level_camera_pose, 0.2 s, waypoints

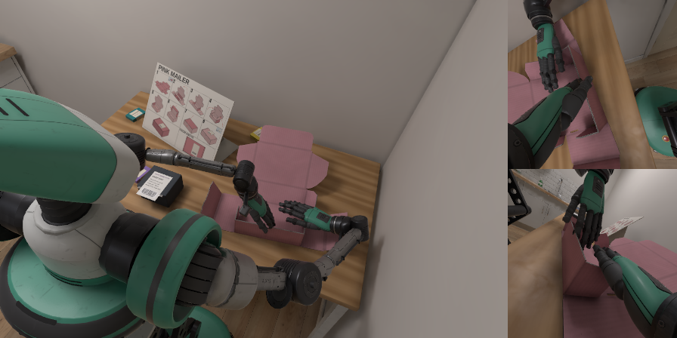R 212 928 554, -42 90 10, -72 -40 57, 28, tips 54 105 74, 27 144 97, 4 153 102, -17 145 97, -40 120 88. L 18 858 538, -44 90 0, -90 -44 0, 30, tips 55 -104 74, 26 -143 97, 4 -153 102, -17 -145 97, -40 -123 85. Base. Camera 937, 5 74 67, 100 -6 0
R553732389458590510428460557028t500500500i500500500m500500500r500500500l500500500 L505714384456590500410456500030t500500500i500500500m500500500r500500500l500500500 B500500500

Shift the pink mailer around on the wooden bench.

R553735388457590510428459557029t501499501m500500501l499502497 L509720384456590500410456500030t499500500i501499499r500501501l500499499
